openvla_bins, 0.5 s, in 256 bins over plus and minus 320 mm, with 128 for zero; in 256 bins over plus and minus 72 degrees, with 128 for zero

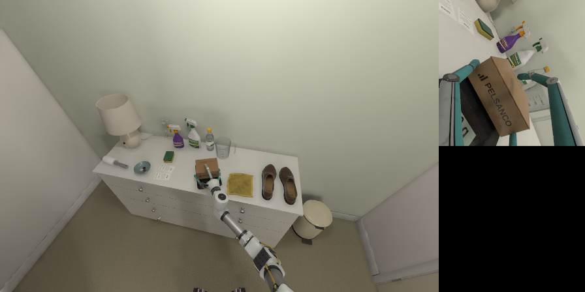R -96 152 1221, -36 -55 76, 78 -62 -8, 132, tips 0 -89 201, 19 10 199, -90 56 195. Base. Head 0 46. Camera 998, 0 -70 -72

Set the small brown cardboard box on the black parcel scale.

128 131 131 128 128 128 170 128 128 128 128 128 128 128 128 128 128 128 128 128 128
